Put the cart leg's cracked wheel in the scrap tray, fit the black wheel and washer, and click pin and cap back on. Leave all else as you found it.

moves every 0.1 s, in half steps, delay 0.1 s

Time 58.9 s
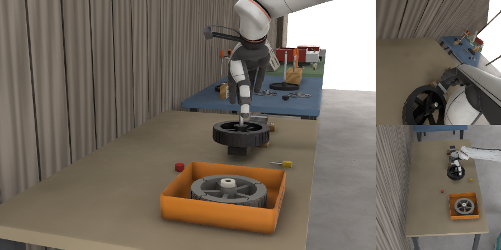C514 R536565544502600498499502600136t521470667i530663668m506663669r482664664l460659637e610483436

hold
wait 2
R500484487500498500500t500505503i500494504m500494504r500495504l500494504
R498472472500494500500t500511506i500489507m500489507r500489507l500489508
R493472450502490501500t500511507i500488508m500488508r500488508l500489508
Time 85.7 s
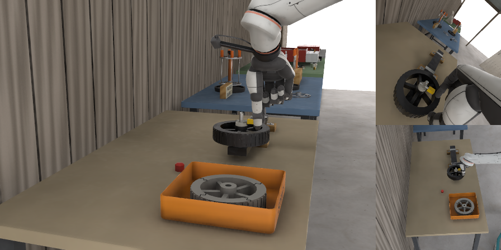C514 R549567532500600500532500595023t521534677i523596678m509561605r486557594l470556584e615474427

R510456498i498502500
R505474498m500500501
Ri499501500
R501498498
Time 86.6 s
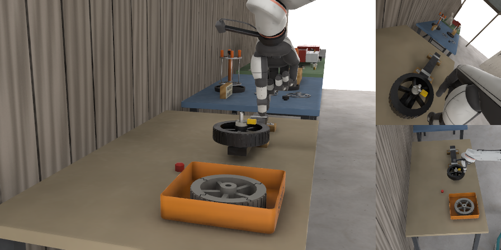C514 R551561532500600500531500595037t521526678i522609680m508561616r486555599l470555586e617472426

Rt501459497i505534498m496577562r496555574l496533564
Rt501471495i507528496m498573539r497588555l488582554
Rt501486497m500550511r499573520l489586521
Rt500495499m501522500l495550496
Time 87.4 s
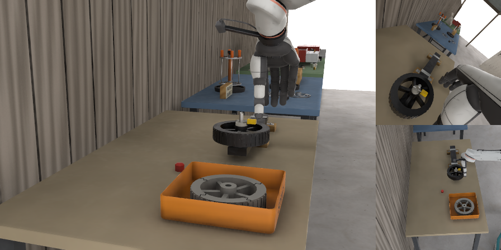C514 R550561532500600500531500595136t521485675i530647677m506648678r482649673l461641649e617472426

R481474493500496500500t500511501i500486500m500488500r500489500l500489505
R461478488500494500500t500511500i500488500m500488500r500488500l500490504
R442490483500490500500t500512500i500488500m500488500r500488500l500489503
R430502480500488500500t500513500i500487500m500488500r500488500l500488501
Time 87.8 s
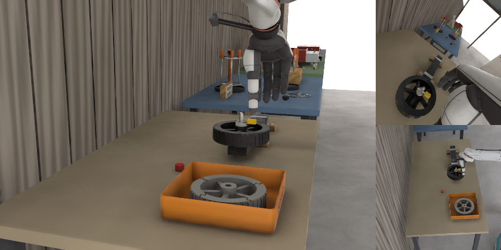C514 R542557530500600500527500596110t521499676i529629678m506632678r482633673l461625656e613474426

R426506478500486500500t500514500i500488500m500488500r500488500l500492500
R426512478500486500500t500512500i500488500m500488500r500488500l500495498
R423516476501486503500t500511500i500488500m500488500r500488500l500493499
R424518479501488503500t500511500i500490500m500488500r500488500l500497500
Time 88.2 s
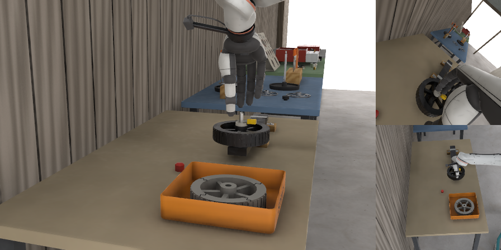C514 R525560525501600500516500599077t521515676i529612678m506616678r482617673l461614655e605480427

R424518479501488503500t500510500i500495500m500495500r500490500l500496500
R424524479499486502500t500503500i500497500m500495500r500495500
R430528480499486502500t500503500m500496500r500497500
R435536482501488503500t500499500i501500500m499500500
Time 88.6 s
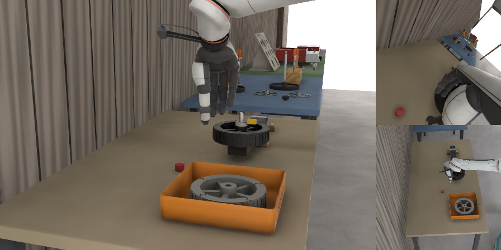C514 R508565521501600499507501600062t522523677i529606678m506608678r482608673l461610655e596490428

R443542484501490503500t500512498i500494499m500498499
R453550486501492503500t500502500i501500500m500499500
R462556491501494503500t500508500i500496500m500497500
R476560495501496503500t500497501i500503501m500500501
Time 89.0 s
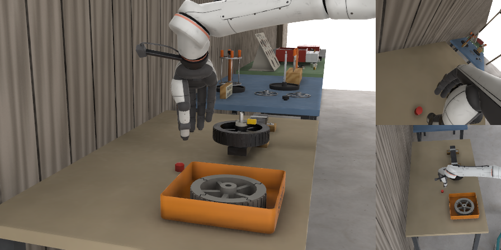C514 R497577518501600500500500600054t521529676i530604678m506606678r482607673l461610655e589499429

R487558496
R495546497i500503500
R498532499500498500500t500498500
R502516501
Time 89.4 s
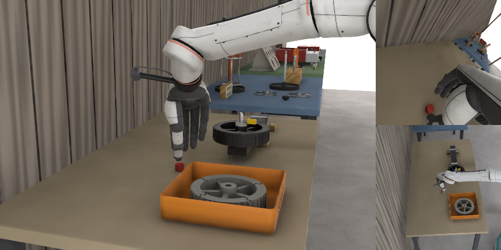C514 R495587517500600500499500600057t521527677i530606678m506606678r482607673l461610655e587504430

hold
hold
hold
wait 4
R504512495t500505500i500495500m500494500r500495500l500495500
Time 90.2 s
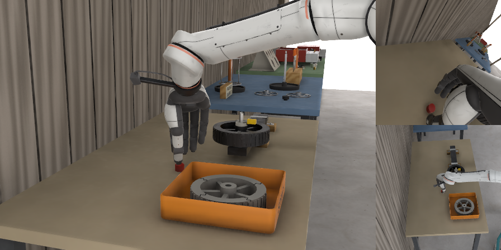C514 R495588518500600500499500600058t521527676i530606678m506606678r482607673l461610655e587504430

R504526491
R502530492i500495500m500494500r500495500l500495500
R502524496t500504500i500495500m500494500r500495500l500495500
R503514499i500495500m500494500r500495500l500495500
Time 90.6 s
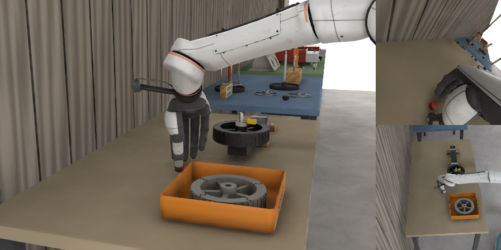C514 R495593516500600500499500600047t522532676i530601678m506600678r482602673l461605655e587504430

Rt500504500i500495500m500494500r500495500l500495500
Rt500504500i500495500m500494500r500495500l500495500
Rt500504500i500495500m500494500r500495500l500495500
Rt500504500i500495500m500494500r500495500l500495500
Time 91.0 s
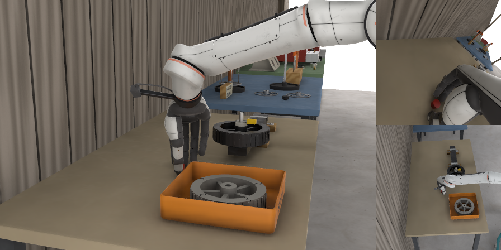C514 R495595516500600500499500600035t522536677i530594678m506592678r482595673l461598655e587505430

Rt500504500i500495500m500494500r500495500l500495500
Rt500504500i500495500m500494500r500495500l500495500
Rt499505500i500495500m500494500r500495500l500495500
Rt499505500i500495500m500494500r500495500l500495500
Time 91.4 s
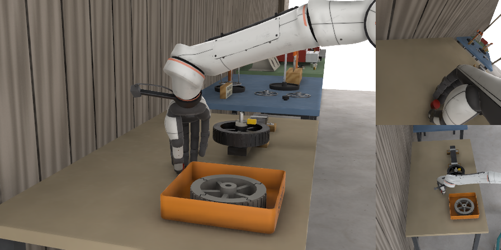C514 R495595516500600500499500600023t522541677i530587678m506584678r483588673l461591655e587505430

Rt500505500i500495500m500494500r500495500l500495500
Rt500501500i500495500m500499499r500495500l500495500
Rt500502500i500499500m500498499r500495500l500494500
Rt500509498i500497499m500496499r500493500l500493500
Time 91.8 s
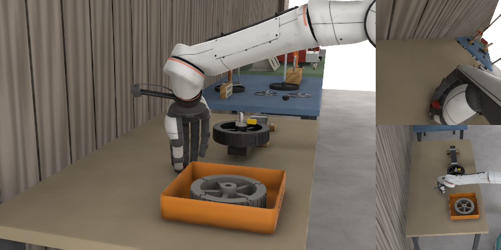C514 R495595516500600500499500600017t521543677i530583679m506580678r482582673l461585655e587505430

Rt501515496i500495498m500495498
Rt501515496i499494498
Rt501515496i499492497m501494497r500498500l500498500
R503496499r500498500
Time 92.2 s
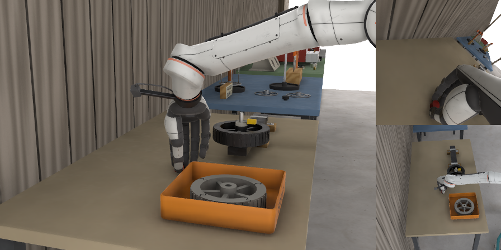C514 R495595516500600500499500600014t522546677i530583678m505580678r483576673l461579655e587505430

R504474500
R505448503m500493498
R512428508t500515496
R523422513
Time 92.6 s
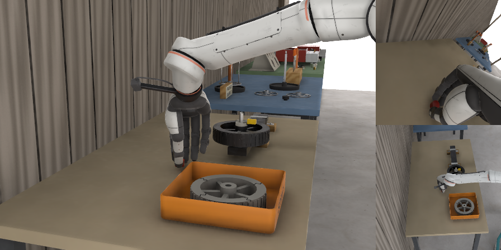C514 R496588517500600500499500600014t522545677i530583678m505579679r483574673l460577655e588501429

R538422523
R550428530
R562438541
R570446549
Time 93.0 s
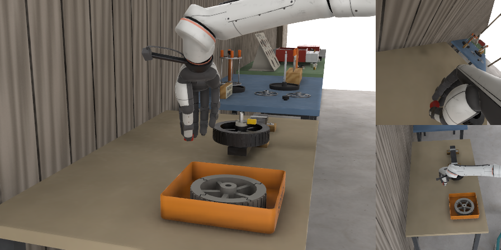C514 R504572522500600500499500600014t522546677i530582678m505579679r483574673l460577655e596492430

R579454553t501516496i500491498m501493497
R584460556t501518495i500490497
R584464556t501520494i499489496m501492496
R582468555
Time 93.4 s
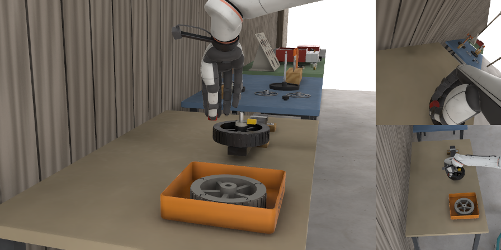C514 R521562534500600500499500600014t522546677i531582678m505580679r483574673l460577655e606484433

R574474549
R564486542
R539504525
R517518510
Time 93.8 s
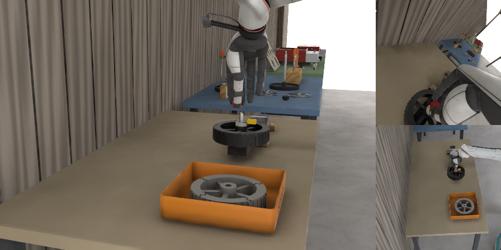C514 R536558544500600500499500600014t522546677i530582678m505579679r483574673l460577655e612481435

R504514502
R503504499t500514496i500492498m500493497
hold
hold
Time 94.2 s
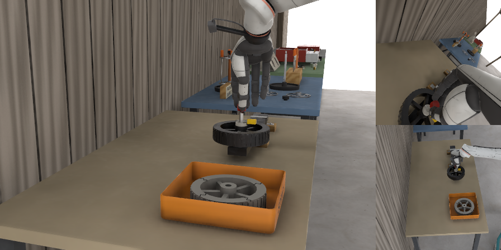C514 R537561545500600500499500600014t522546677i530583678m505579679r483574673l460577655e612481435

hold
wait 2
R502498496
hold
R501498498
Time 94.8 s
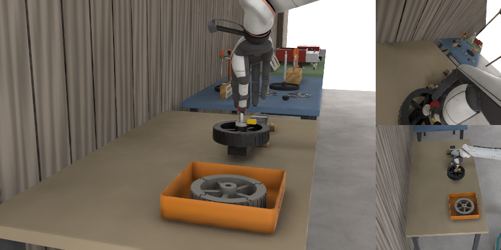C514 R537561545500600500499500600014t522546677i530582679m505579679r483574673l460577655e612481435

hold
hold
R501502498
R501506498
R501510498
